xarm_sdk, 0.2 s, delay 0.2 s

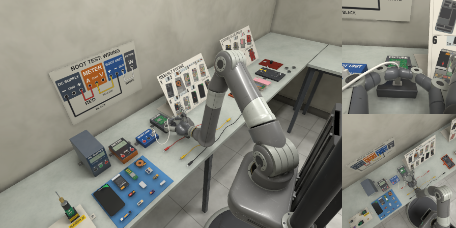R 634 -195 889, 96 -24 -14, -24 -97 0, 0, tips 0 -11 157, 30 110 168, 0 6 159, -30 112 167. Base. Camera 84 592 1721, 43 -64 -63, -85 -52 -6
arm.set_servo_cartesian([633.7, -195.2, 888.8, -178.1, -82.1, -15.9])
arm.set_gripper_position(0)
arm.move_thumb(0.0, -11.4, 157.2)
arm.move_index(30.3, 109.9, 168.5)
arm.move_middle(0.0, 6.1, 159.2)
arm.move_ring(-30.3, 112.0, 167.3)
base.move(0.0, 0.0, 0.0)

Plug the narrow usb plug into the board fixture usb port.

arm.set_servo_cartesian([634.1, -195.5, 878.2, -179.0, -81.9, -14.9])
arm.move_thumb(0.0, -7.8, 156.0)
arm.move_index(30.3, 114.6, 165.0)
arm.move_middle(0.0, 0.7, 157.4)
arm.move_ring(-30.3, 116.8, 163.1)
base.move(0.2, 0.0, 0.0)
